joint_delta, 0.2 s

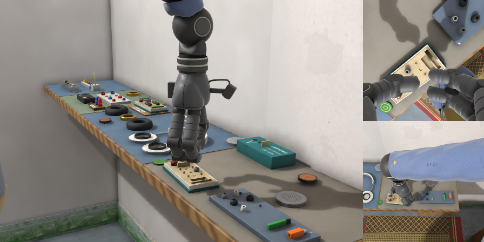R joints 132 3 -118 119 -48 25 -42, 545 141 58, 0 1 -100, -38 -92 -1, 11, tips 0 -17 159, 15 16 160, -15 16 160. Torso joints 457. Camera 473 -696 361, 6 96 -26, 100 -6 0

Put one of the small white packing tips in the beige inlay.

R520529455511522506270501t500500500i500500500m500500500 T499
